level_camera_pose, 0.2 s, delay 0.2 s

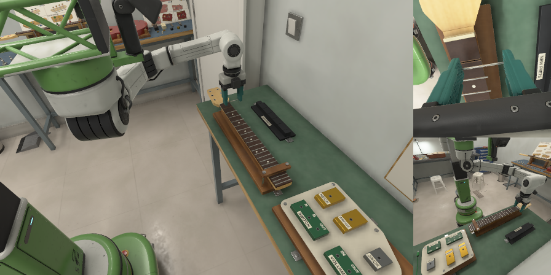R 59 555 821, 0 100 1, 94 -1 33, 55. Base. Camera 662, -6 68 73, 100 9 0
R515639455500600501594499533055 B500500500

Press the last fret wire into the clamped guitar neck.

R509642452500600500594500533044
